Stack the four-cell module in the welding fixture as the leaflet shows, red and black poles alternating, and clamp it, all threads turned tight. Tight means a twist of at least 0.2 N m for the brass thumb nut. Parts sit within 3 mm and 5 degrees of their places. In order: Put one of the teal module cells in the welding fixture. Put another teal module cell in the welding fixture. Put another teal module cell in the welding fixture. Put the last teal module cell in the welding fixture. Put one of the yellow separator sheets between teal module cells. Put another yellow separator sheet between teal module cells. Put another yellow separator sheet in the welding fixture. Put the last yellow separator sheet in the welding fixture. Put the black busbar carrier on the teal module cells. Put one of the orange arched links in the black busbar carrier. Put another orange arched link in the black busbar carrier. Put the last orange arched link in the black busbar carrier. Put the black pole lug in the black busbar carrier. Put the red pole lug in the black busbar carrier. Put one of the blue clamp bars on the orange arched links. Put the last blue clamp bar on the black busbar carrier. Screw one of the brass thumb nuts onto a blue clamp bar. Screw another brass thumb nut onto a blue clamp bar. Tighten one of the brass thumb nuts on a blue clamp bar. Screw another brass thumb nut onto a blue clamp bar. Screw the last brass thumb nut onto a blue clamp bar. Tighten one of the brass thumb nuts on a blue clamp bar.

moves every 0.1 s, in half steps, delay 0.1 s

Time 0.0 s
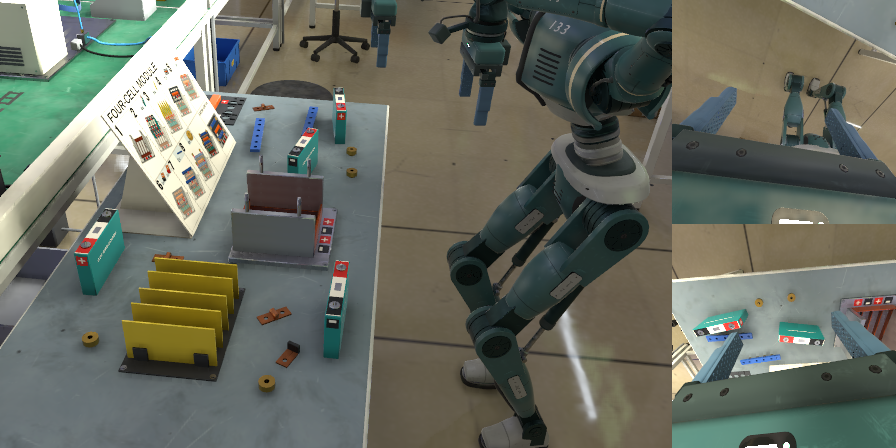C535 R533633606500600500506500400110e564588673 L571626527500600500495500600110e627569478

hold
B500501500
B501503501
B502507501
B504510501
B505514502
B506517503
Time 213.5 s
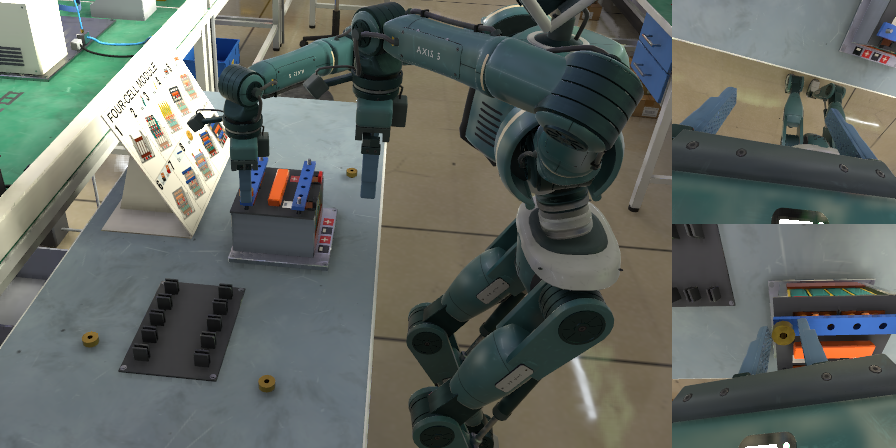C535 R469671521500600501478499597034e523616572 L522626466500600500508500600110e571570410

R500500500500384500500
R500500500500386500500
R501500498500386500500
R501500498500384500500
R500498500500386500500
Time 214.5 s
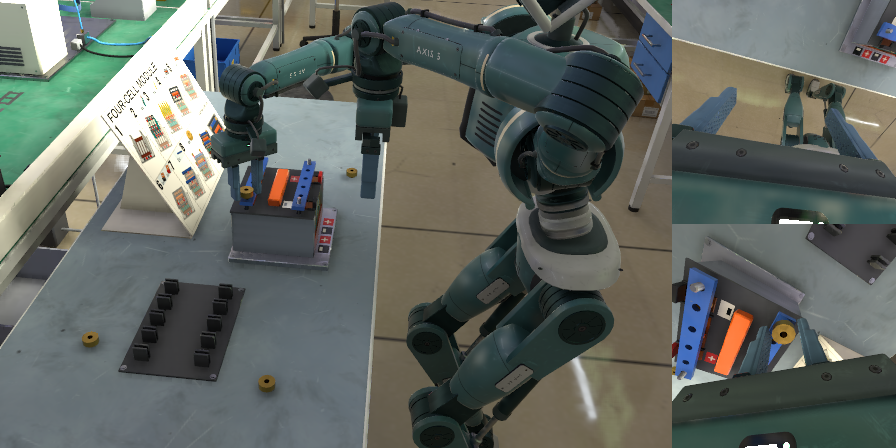C535 R469671521499600501420500440034e523616572 L522626466500600500508500600110e571570410

R502500501500384500500
R502500501500386500500
R500500500501386498500
R500500500501386498500
R500500500500392500500
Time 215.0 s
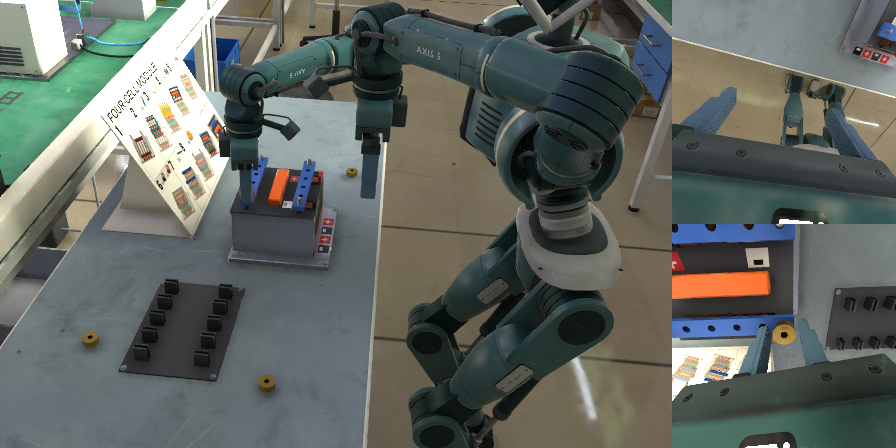C535 R469671521499600501521501402034e523616573 L522626466500600500508500600110e571570410

R500500503500432500500
R500500500500474500500
R500500500
hold
R500500500500508500466
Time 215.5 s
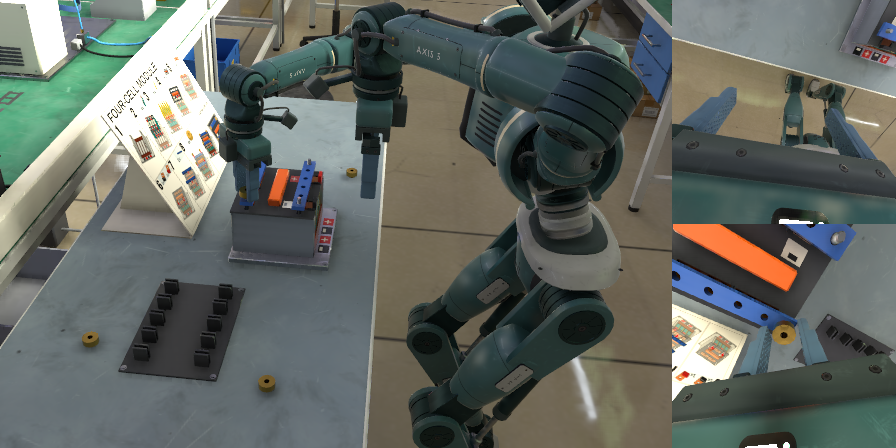C535 R469671521499600501558501419034e523616573 L522626466500600500508500600110e571570410

R500500500500546500500
R500500500500588500500
R500500500500610500500
R498500499500616500500
R498500499500614500500
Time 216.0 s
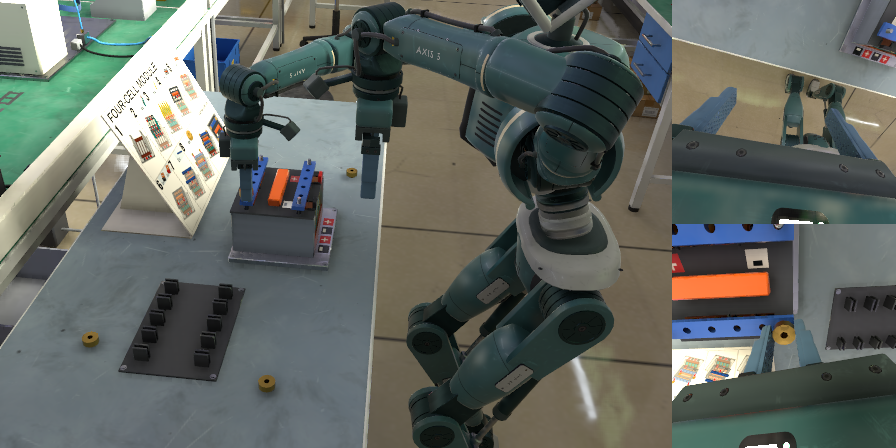C535 R469671521500600501499501400026e523616573 L522626466500600500508500600110e571570410

R498500499500616500500
R498500499500614500500
R497500500500614500500
R497500500500614500500
R497500500502614501500
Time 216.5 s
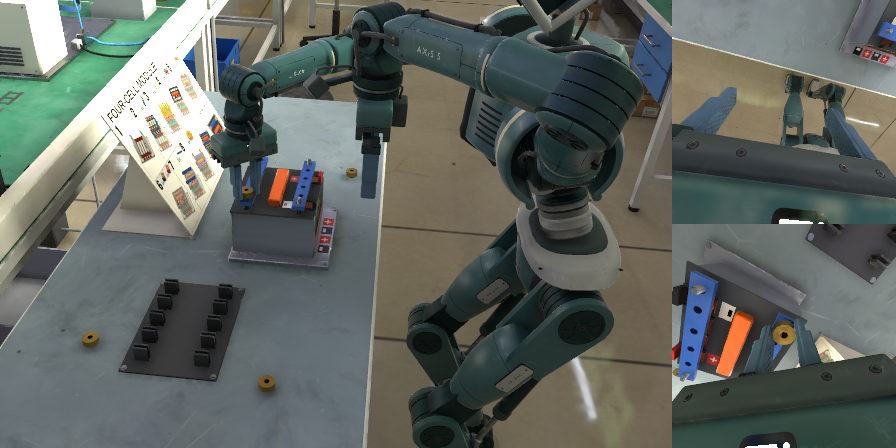C535 R469671520500600501413500451026e523616572 L522626466500600500508500600110e571570410

R499500502502614501500
R499500502502614501500
R499500502500614500500
R499500502500614503500
R499500502502614501500
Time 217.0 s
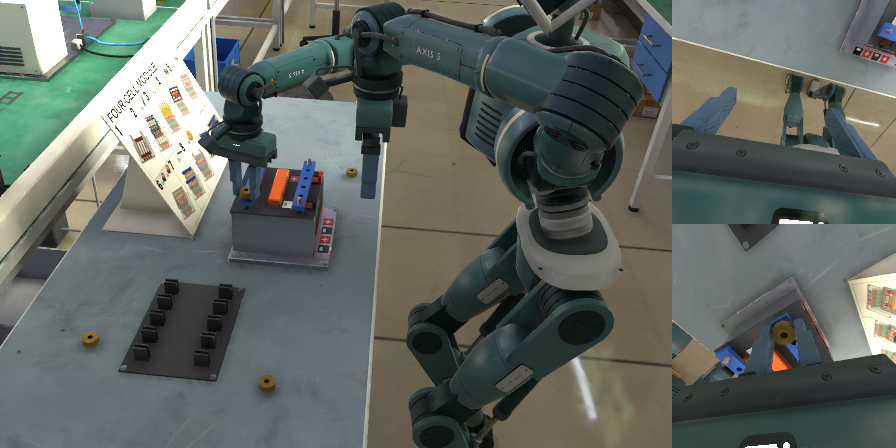C535 R469671520500600501413500550026e523616572 L522626466500600500508500600110e571570410

R499500502500614500500
R499500502500614500500
R500500503502614501500
R500500503502614501500
R500500503500616500500
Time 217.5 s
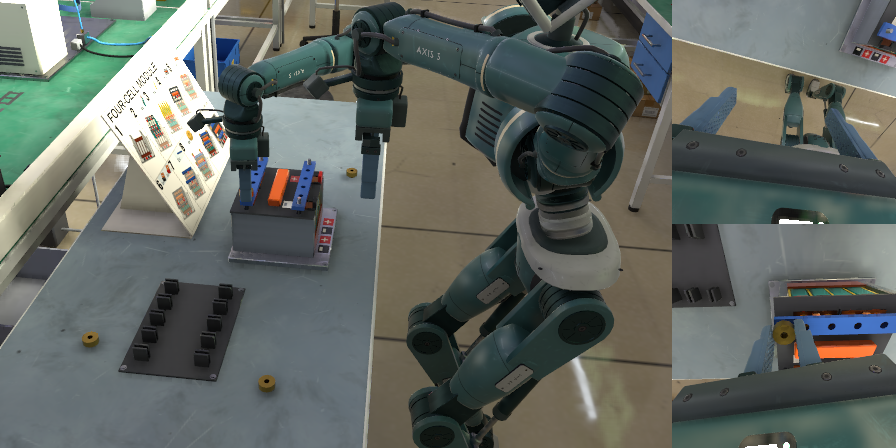C535 R469671521500600501489499599026e523616572 L522626466500600500508500600110e571570410

R500500503500614500500
R500500503500614500500e500508500 Le498500499
R502500501500614500500
R502500501500616500500
R502500501500614500500
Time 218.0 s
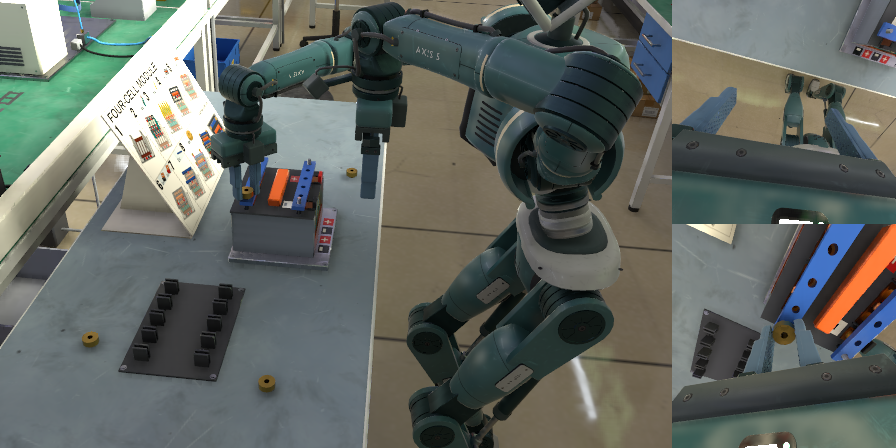C535 R469671521500600501580500560026e523617572 L522626466500600500508500600110e571570410

R502500501500614500500
R502500501500614500500
R500500500500600500510
R500500500500524500508
R501500498500438500500
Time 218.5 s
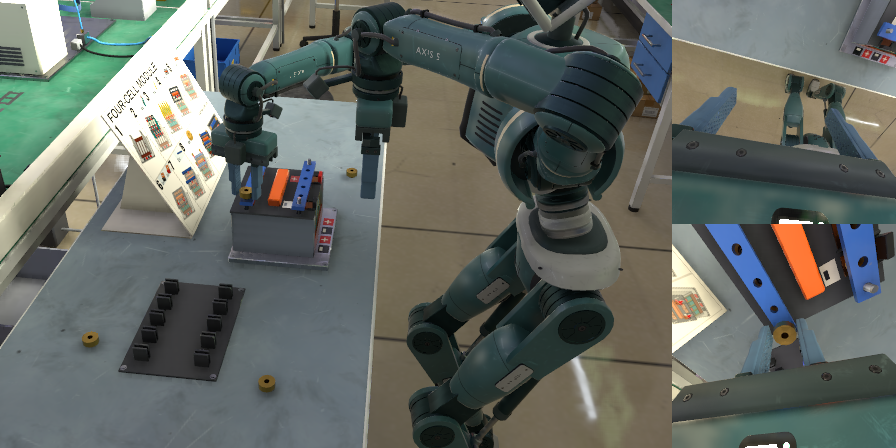C535 R469671521500600501592501461035e523617573 L522626466500600500508500600110e571570410

R500500500500394500500
R500500500500386500500
R500500500500386500500
R498500499500386500500
R498500499500386500500
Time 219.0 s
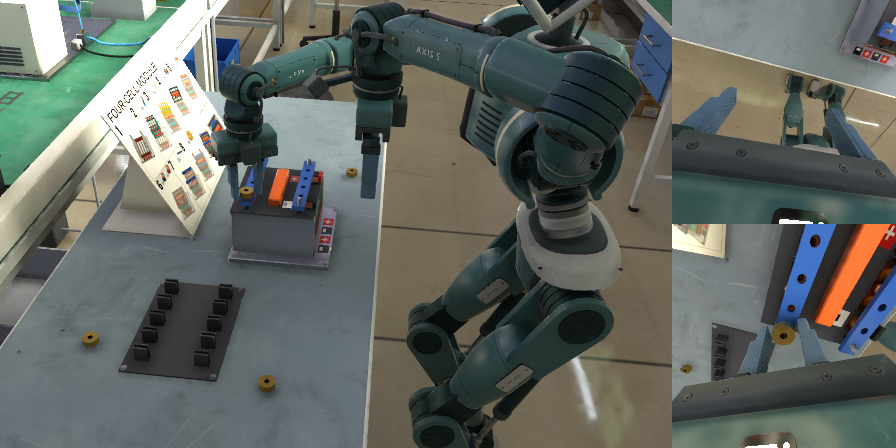C535 R469671521500600501585500552034e523617573 L522626466500600500508500600110e571570410

R500500500500384500500
R500500500500384500500
R500500500500386500500
R498500499500386500500
R498500499500386500500
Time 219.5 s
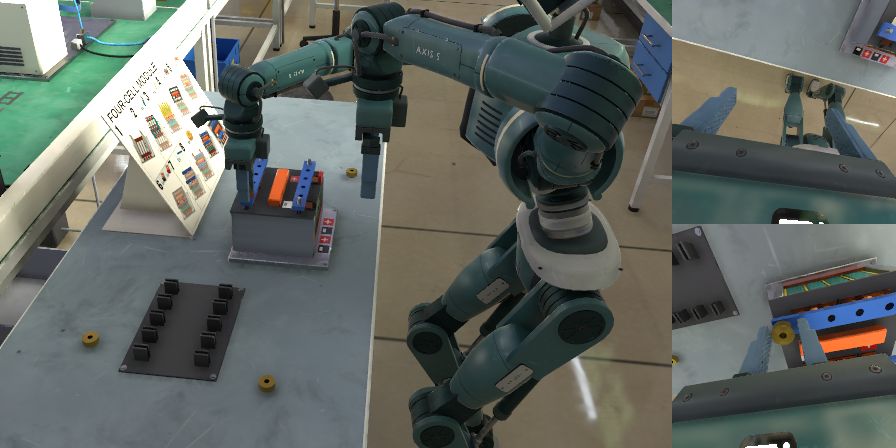C535 R469671521500600501498499600034e523617572 L522626466500600500508500600110e571570410

R498500499500386500500
R501500498500386500500
R501500498500386500500
R500500500500384500500
R500500500500386500500
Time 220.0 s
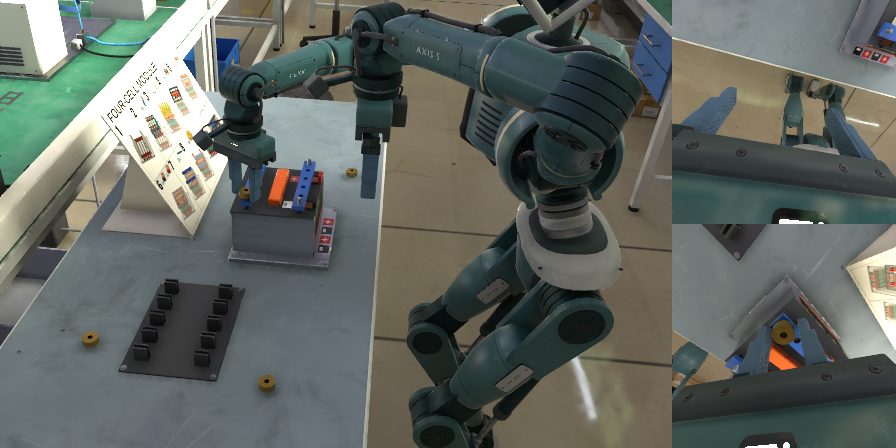C535 R469671521499600501418499558034e523616572 L522626466500600500508500600110e571570410

R500500500500386500500
R500500500500386500500
R500500500500386500500
R500500500501386498500
R503500500501386498500
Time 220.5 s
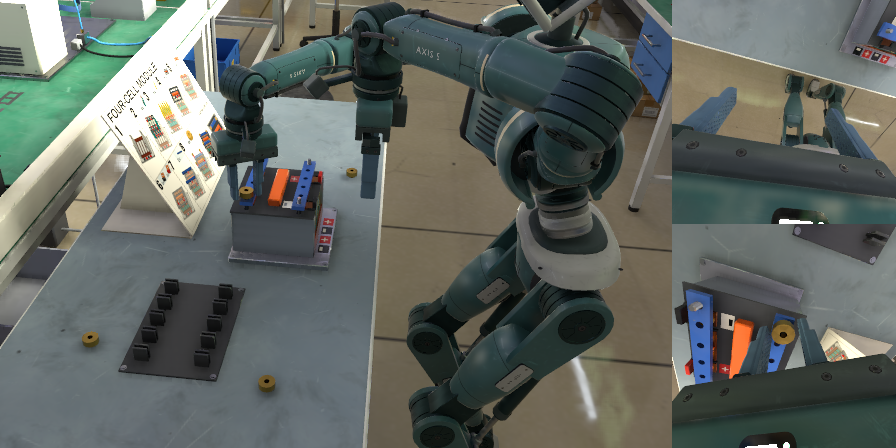C535 R469671520499600501409499459034e523616572 L522626466500600500508500600110e571570410

R503500500500386500500
R500500500498386499500
R499500502500386500500
R501500498500386500500
R502500501501388498500
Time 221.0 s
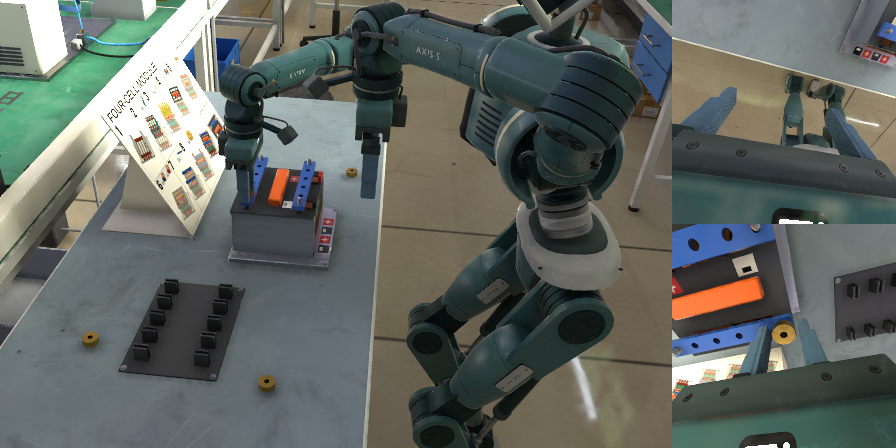C535 R469671521499600501501501400034e523616573 L522626466500600500508500600110e571570410

R502500501501394498500
R500500500500432500500
hold
R500500500500496500500
hold
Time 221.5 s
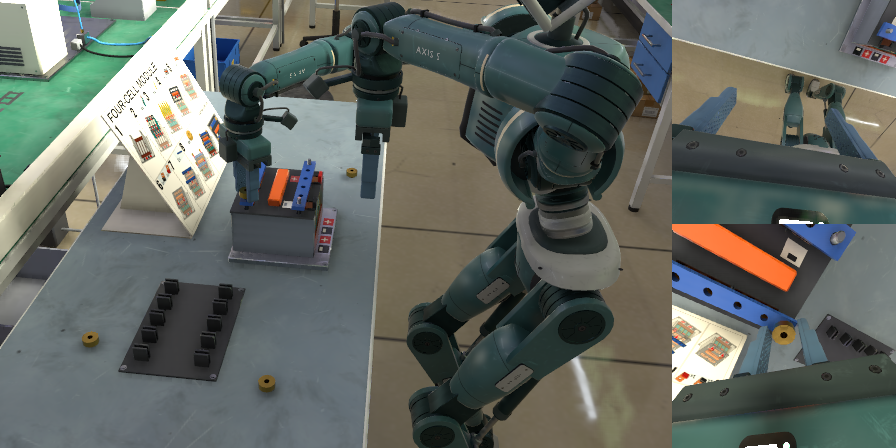C535 R469671521500600501558501419034e523616573 L522626466500600500508500600110e571570410

hold
R500500500500546500466
R500500500500592500500
R498500499500614500500
R498500499500614500500
R498500499500614500500
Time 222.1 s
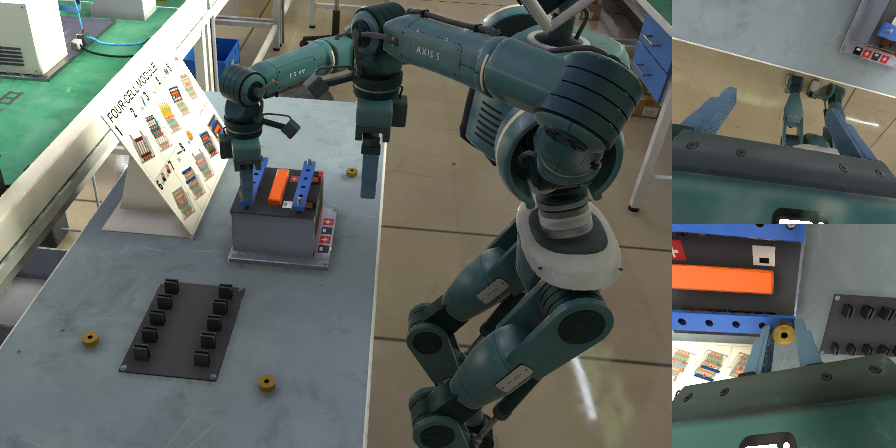C535 R469671521500600501520501402026e523616572 L522626466500600500508500600110e571570410

R498500499502614501500
R497500500502614501500
R497500500500616500500
R497500500500614500500
R497500500502614501500
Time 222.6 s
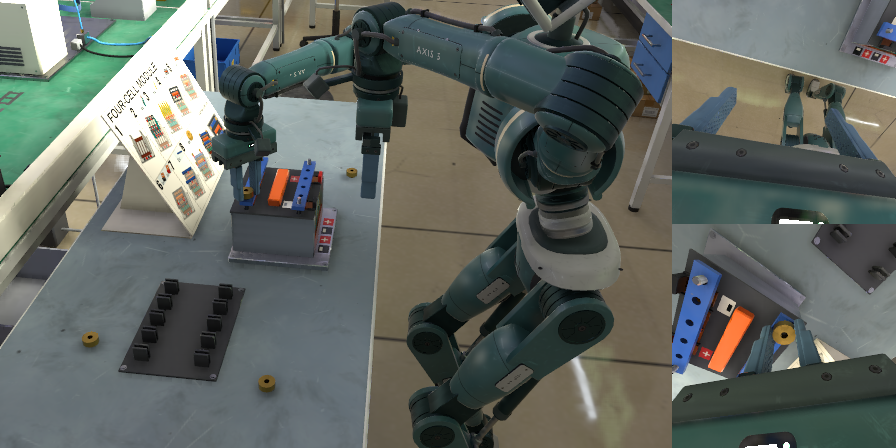C535 R469671520500600501419500442026e523616572 L522626466500600500508500600110e571570410

R499500502502614501500
R499500502502614501500
R499500502502616501500
R499500502500614503500
R499500502500614503500
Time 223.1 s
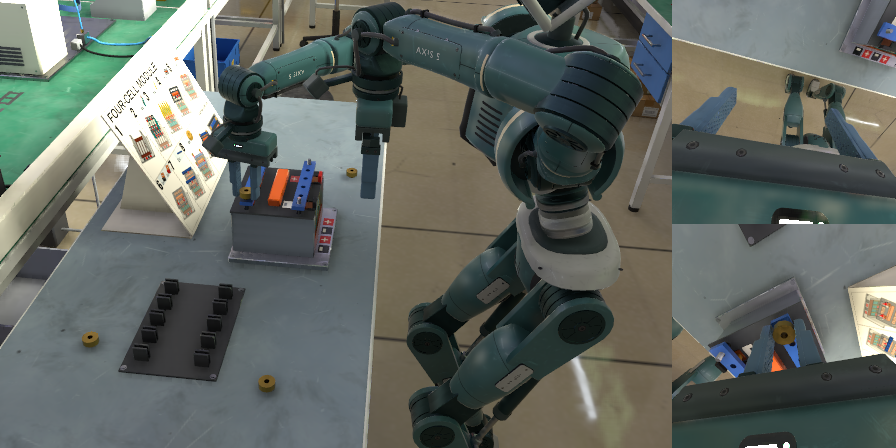C535 R469671520500600501409500541026e523616572 L522626466500600500508500600110e571570410

R499500502502614501500
R500500503500614500500
R500500503500614500500
R500500503500614500500
R500500503500614500500
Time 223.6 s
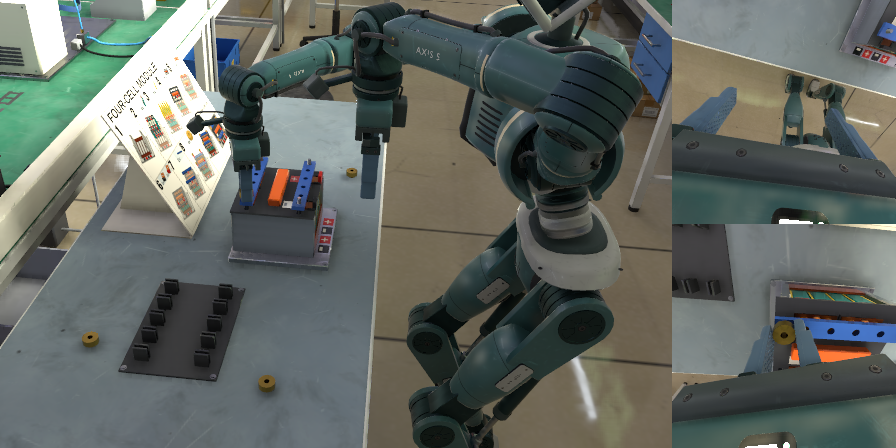C535 R469671521499600501489499599026e523616572 L522626466500600500508500600110e571570410

R500500503500616500500
R502500501500616500500e500508500 Le498500499
R502500501500614500500
R502500501500614500500
R502500501500614500500
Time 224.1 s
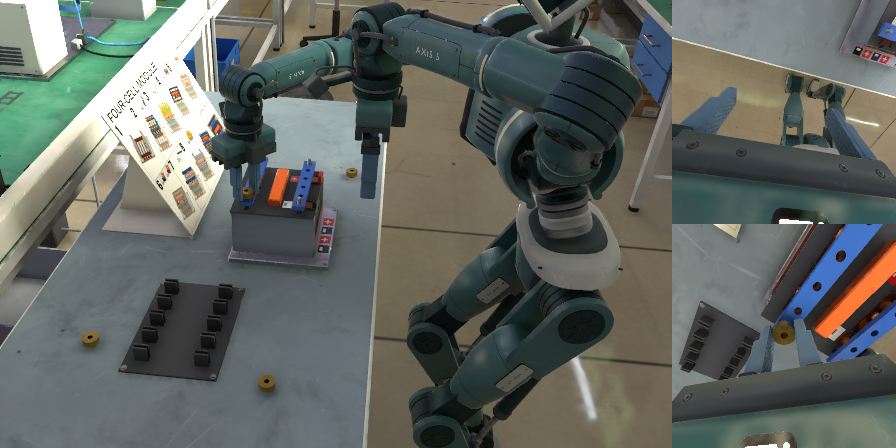C535 R469671521500600501580500560026e523617572 L522626466500600500508500600110e571570410

R502500501500614500500
R502500501500614500500
R500500500500600500510
R500500500500522500508
R500500500500438500500
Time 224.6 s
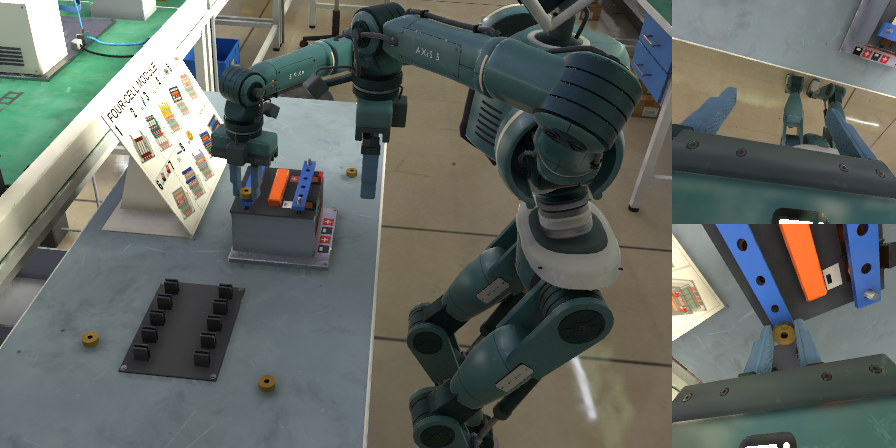C535 R469671521500600501596501472026e523617573 L522626466500600500508500600110e571570410

R500500500500394500500
R500500500500386500500
R500500500500386500500
R498500499500386500500
R498500499500386500500
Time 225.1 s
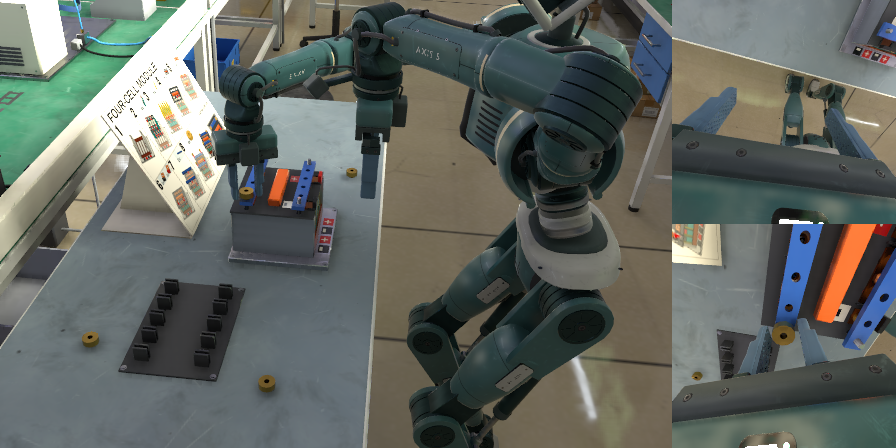C535 R469671521500600501590500543034e523617573 L522626466500600500508500600110e571570410

R498500499500386500500
R500500500500384500500
R500500500500386500500
R500500500500386500500
R498500499500386500500
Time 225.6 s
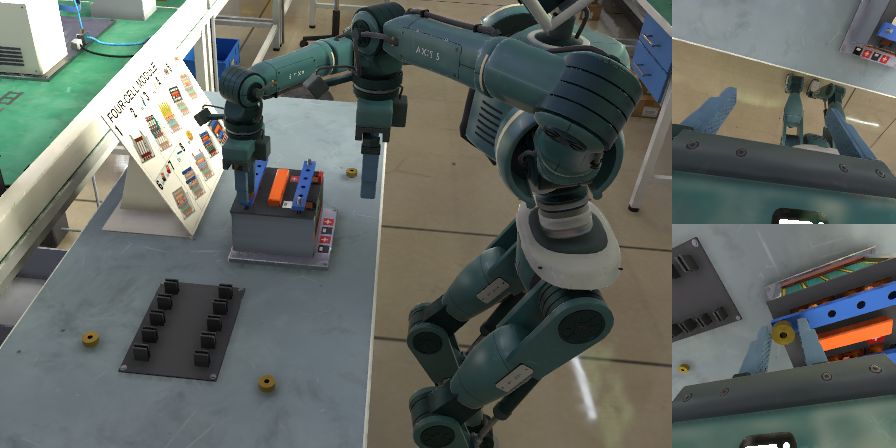C535 R469671521500600501508499600034e523617572 L522626466500600500508500600110e571570410

R498500499500386500500
R500500500500384500500
R501500498500386500500
R501500498500386500500
R501500498500386500500
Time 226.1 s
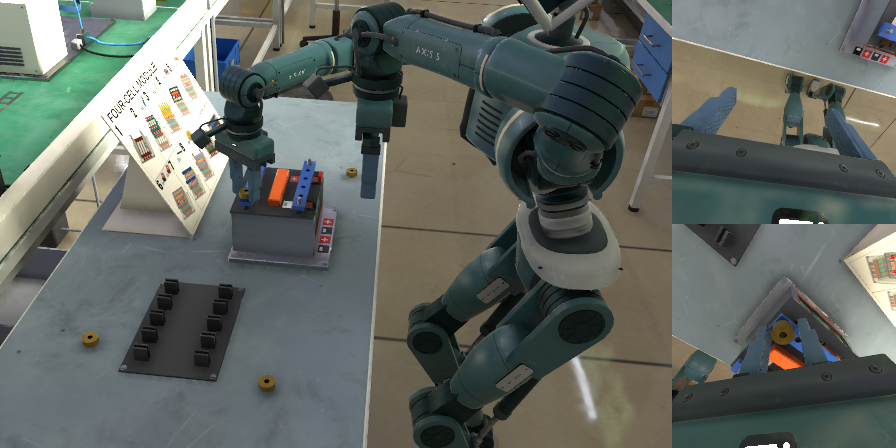C535 R469671521499600501418499557034e523616572 L522626466500600500508500600110e571570410

R500500500501386498500
R500500500501386498500
R500500500500386500500
R500500500500386500500
R502500501500386500500
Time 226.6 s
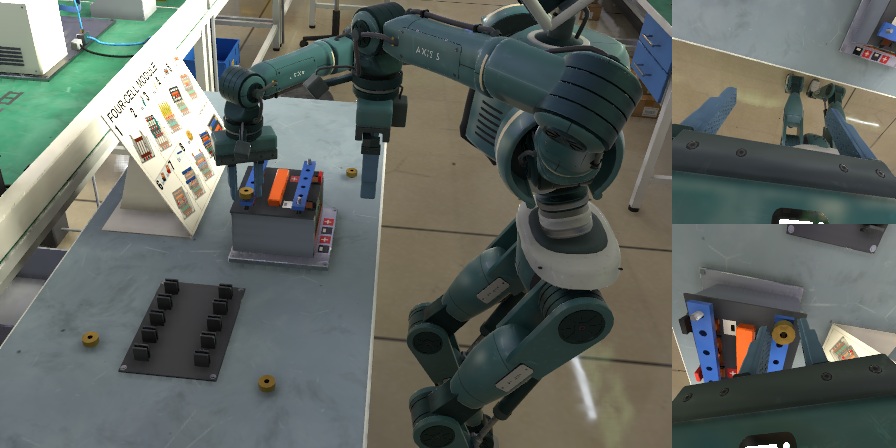C535 R469671520499600501409500459034e523616572 L522626466500600500508500600110e571570410

R503500500500384500500
R500500500501386498500
R500500500501386498500
R500500500500386500500
R500500503498386499500
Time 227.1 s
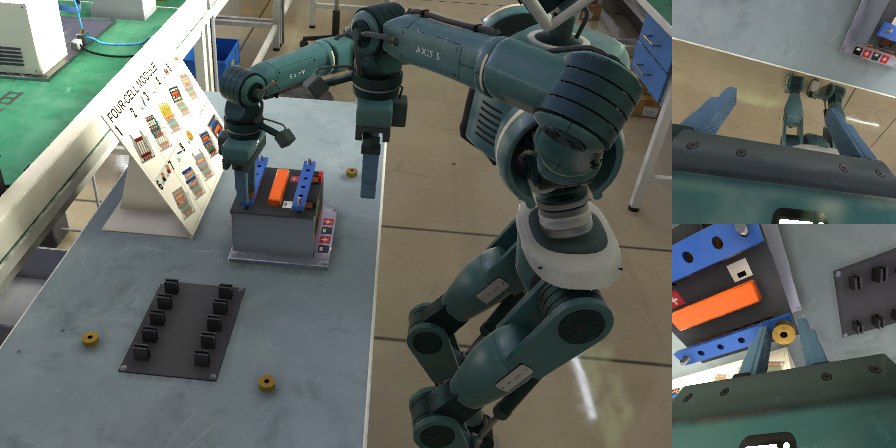C535 R469671521499600501479501402034e523616572 L522626466500600500508500600110e571570410

R502500501501394498500
R501502498500432500500
R500500500500474500500
R499500502
hold
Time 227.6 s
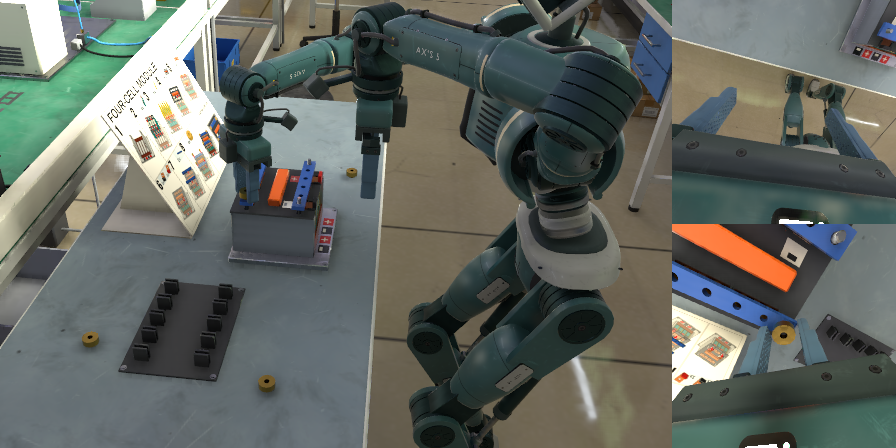C535 R469672521500600501558501419034e523616573 L522626466500600500508500600110e571570410

hold
R500500500500546500466
R500500500500592500500
R500500500500612500500
R500500500500616500500
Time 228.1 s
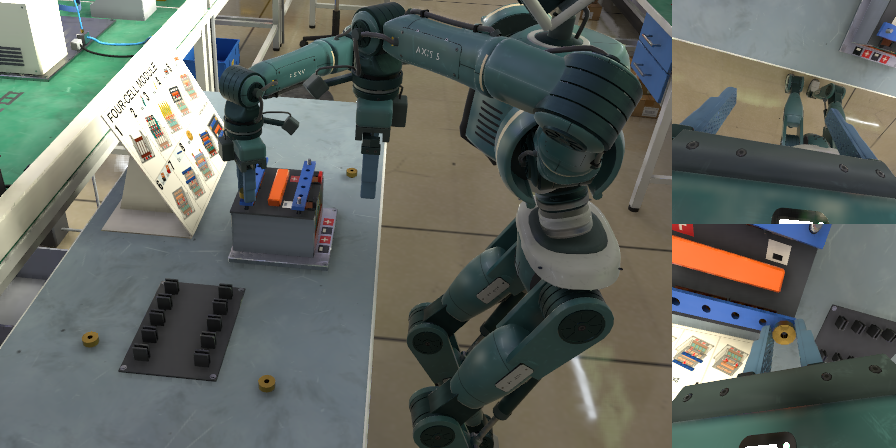C535 R469672521500600501530501405026e523616572 L522626466500600500508500600110e571570410

R498500499502614501500
R498500499502614501500
R498500499500616500500
R497500500500616500500
R497500500500614500500
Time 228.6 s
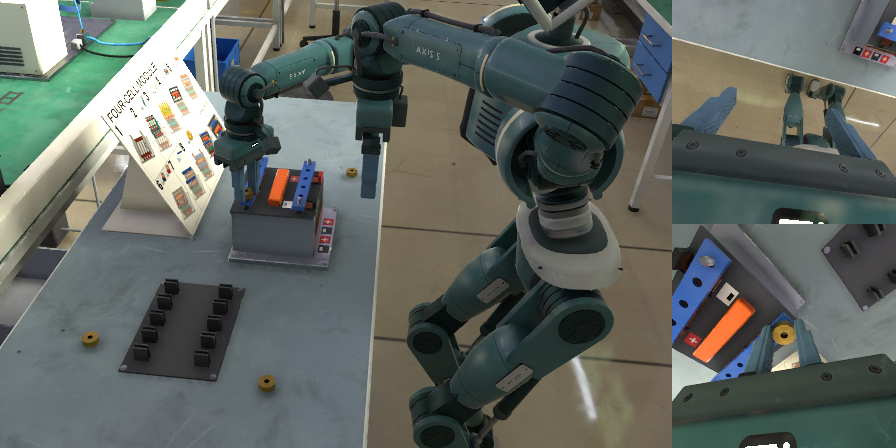C535 R469672520500600501441501419026e523616572 L522626466500600500508500600110e571570410

R497500500502612501500
R499500502502614501500
R499500502502614501500
R499500502499616502500
R499500502500616503500
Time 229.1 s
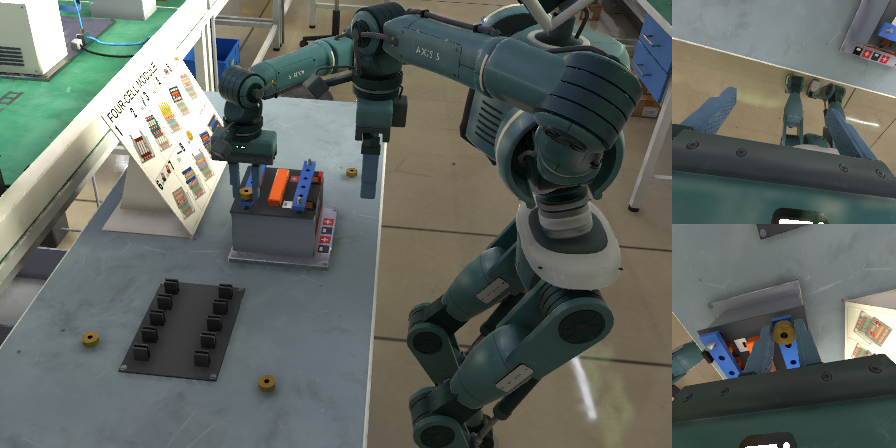C535 R469672520500600501401500510026e523616572 L522626466500600500508500600110e571570410

R499500502502614501500
R499500502502614501500
R499500502500614500500
R499500502500614500500
R500500503500614500500
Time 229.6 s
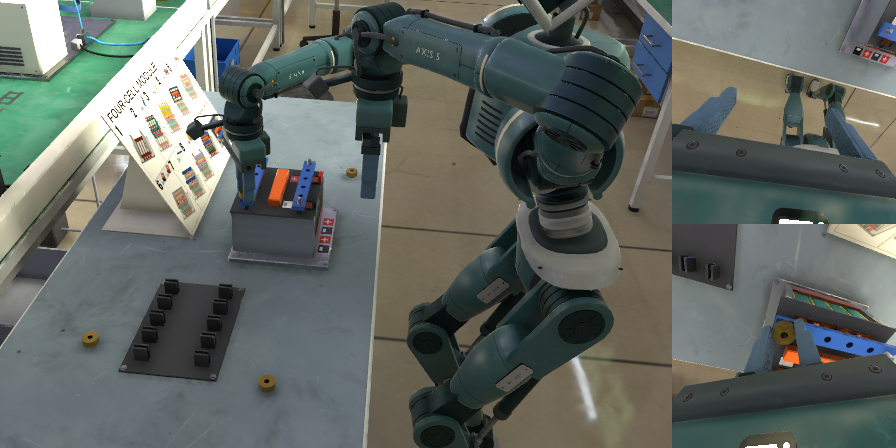C535 R469672521500600501469499595026e523616572 L522626466500600500508500600110e571570410

R500500503500614500500
R500500503500614500500e500508500 Le501500498
R500500503500614500500
R500500503500614500500
R502500501500616500500
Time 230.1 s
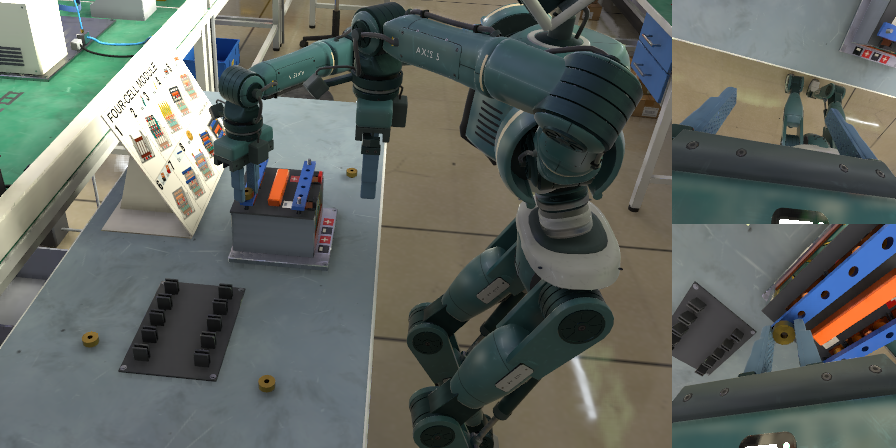C535 R469672521500600501566500575026e523617572 L522626466500600500508500600110e571570410

R502500501500616500500
R502500501500614500500
R502500501500614500500
R502500501500600500510
R500500500500524500508
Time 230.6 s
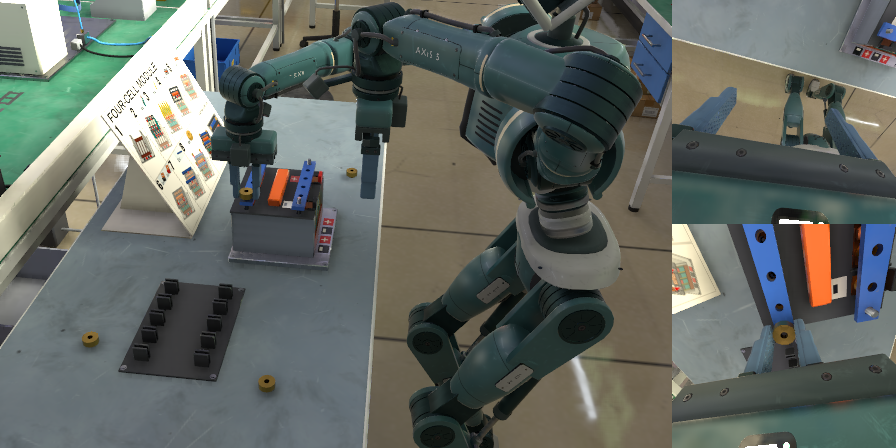C535 R469672521500600501598500481026e523617573 L522626466500600500508500600110e571570410

R500500500500440500500
R500500500500396500500
R500500500500388500500
R500500500500388500500
R498500499500388500500
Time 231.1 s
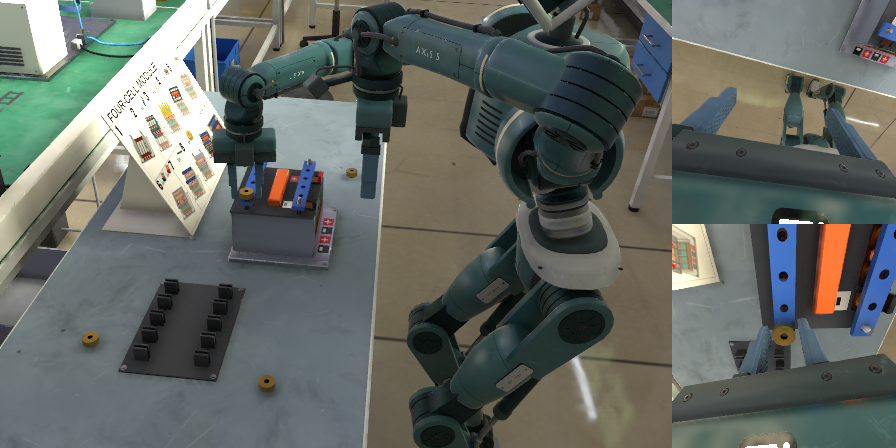C535 R469672521500600501598500522034e523617573 L522626466500600500508500600110e571570410

R498500499500388500500
R498500499500390500500
R500500500500390500500
R500500500500388500500
R500500500500388500500
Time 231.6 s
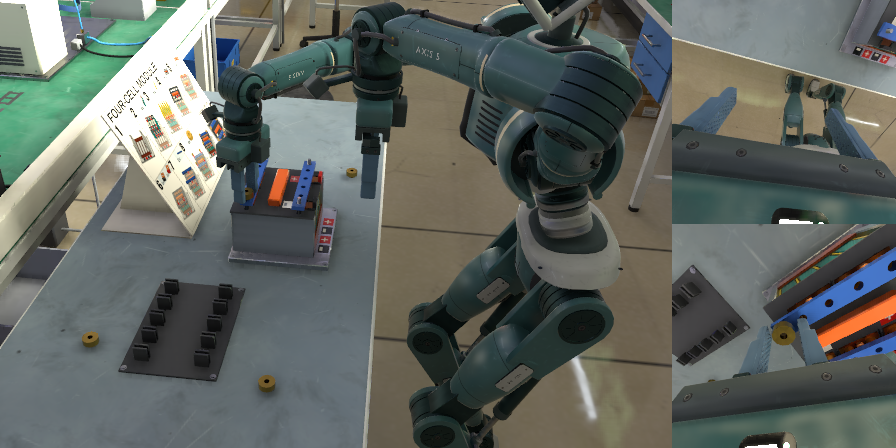C535 R469672521500600501533499594034e523617572 L522626466500600500508500600110e571570410

R498500499500404500466
R498500499500480500500
R500500500500560500500
R500500503500604500500
R500500503500612500500
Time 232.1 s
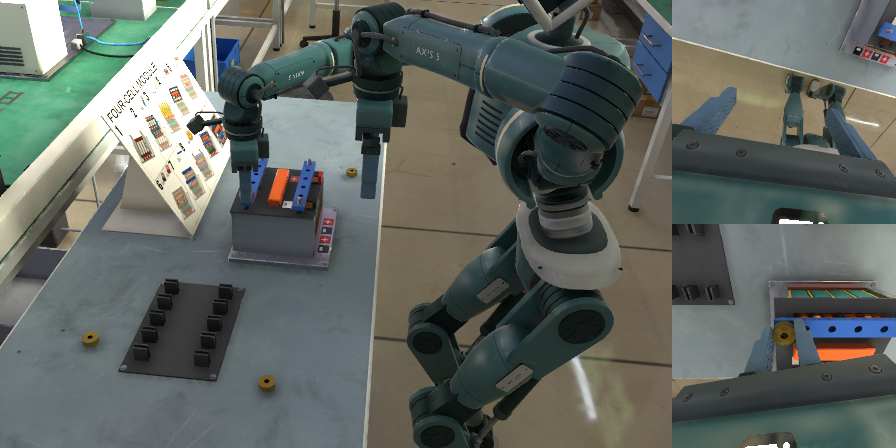C535 R469672521500600501495499600025e523617572 L522626466500600500508500600110e571570410

R502500501502612501500
R502500501502612501500
R502500501500610500500
R502500501500612500500
R502500501500612500500
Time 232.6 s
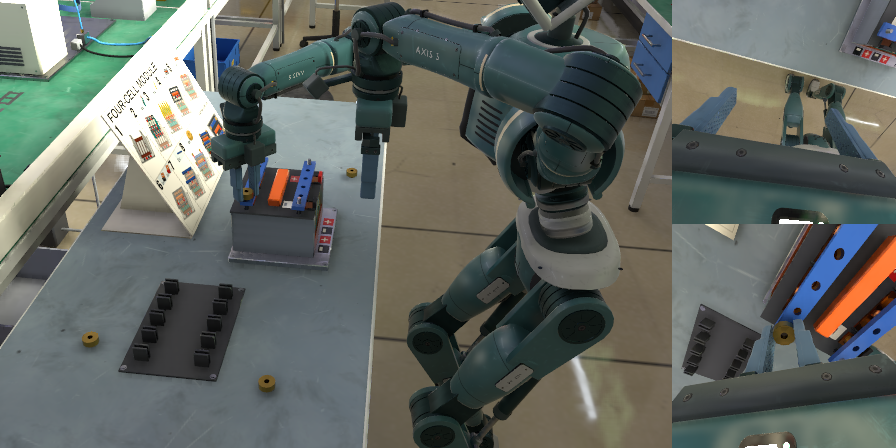C535 R469672521500600501582499557024e523617572 L522626466500600500508500600110e571570410

R502500501500612500500
R500500500502610501500
R500500500502604501500
R500500500500566500500
R500500500500526500500
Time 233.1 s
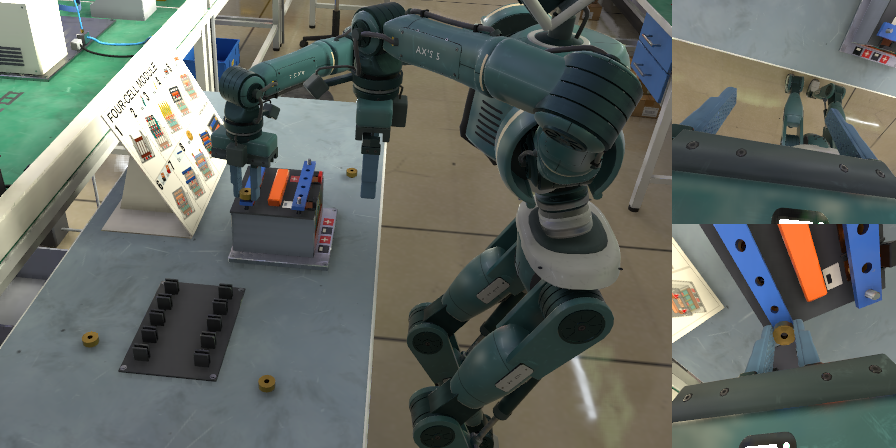C535 R469672521500600501596500471024e523617572 L522626466500600500508500600110e571570410

hold
hold
R500500500500500500513
hold
hold
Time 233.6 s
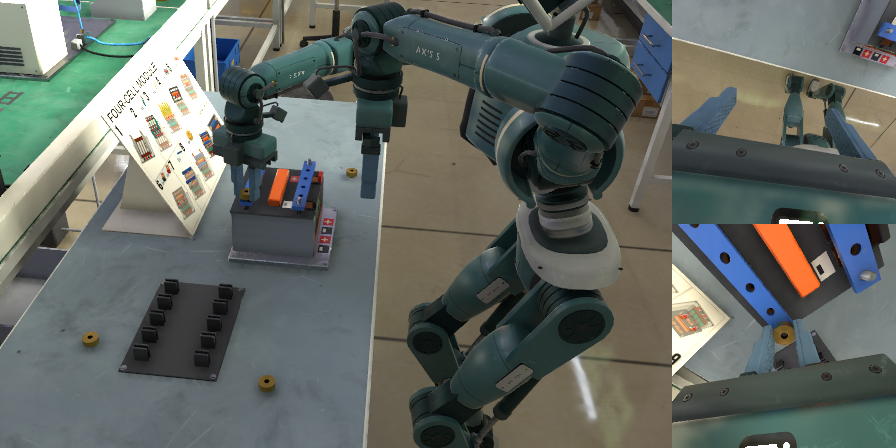C535 R469672521500600501588500452028e523617573 L522626466500600500508500600110e571570410

hold
R500496500
R502476501500498500500
R503454505500494500507
R517446527500474500500
